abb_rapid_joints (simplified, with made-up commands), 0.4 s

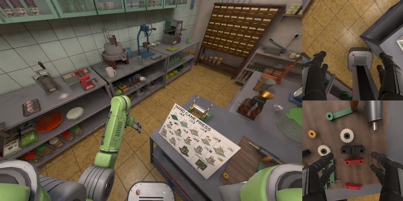R joints 82 38 33 30 45 -126 20, 158 -776 104, 0 0 -100, 53 -85 0, 92, tips 18 -54 146, 18 54 147, -18 55 147, -18 -54 147. L joints -8 -37 96 54 118 150 -144, 434 148 134, 0 0 -100, 0 -100 0, 126, tips 18 74 147, 18 -74 147, -18 -74 147, -18 74 147. Torso joints 721. Base. Camera 112 -2 748, 69 1 -72, 1 -100 0
T_ROB_R: MoveAbsJ [82.4,38.3,32.9,29.8,44.7,-125.9,20.3], v10, fine, tool0;
T_ROB_R: g_MoveTo 92.5;
T_ROB_R: Set_thumb [18.4,-54.4,146.4];
T_ROB_R: Set_index [18.4,54.1,146.8];
T_ROB_R: Set_middle [-18.4,54.5,146.7];
T_ROB_R: Set_ring [-18.4,-54.4,146.7];
T_ROB_L: MoveAbsJ [-7.6,-36.8,96.2,53.9,118.5,149.8,-144.0], v10, fine, tool0;
T_ROB_L: g_MoveTo 126.1;
T_ROB_L: Set_thumb [18.4,74.0,146.6];
T_ROB_L: Set_index [18.4,-74.1,146.5];
T_ROB_L: Set_middle [-18.4,-74.1,146.5];
T_ROB_L: Set_ring [-18.4,74.1,146.5];
Set_torso [720.6];
Set_base [0.0,0.0,0.0];

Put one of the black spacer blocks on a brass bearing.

T_ROB_R: MoveAbsJ [82.7,39.2,32.1,29.3,44.3,-125.3,20.2], v10, fine, tool0;
T_ROB_R: g_MoveTo 93.1;
T_ROB_R: Set_thumb [18.4,-54.9,146.4];
T_ROB_R: Set_index [18.4,55.0,146.6];
T_ROB_R: Set_middle [-18.4,54.8,146.7];
T_ROB_R: Set_ring [-18.4,-54.9,146.4];
